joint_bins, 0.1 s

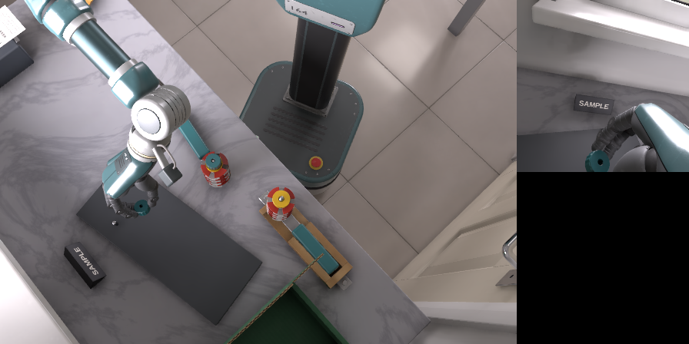R joints 111 49 -117 123 -127 78 -48, 543 -151 95, 24 24 -94, 71 -71 0, 20, tips 15 29 124, 23 64 126, 6 64 125, -10 42 57, -22 42 51. Torso joints 635. Camera 609 119 981, -23 -11 -97, -40 92 -1

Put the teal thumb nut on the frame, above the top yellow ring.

128 122 133 133 130 130 133 12 128 128 128 128 128 128 128 128 128 128 128 128 128 128 128 128
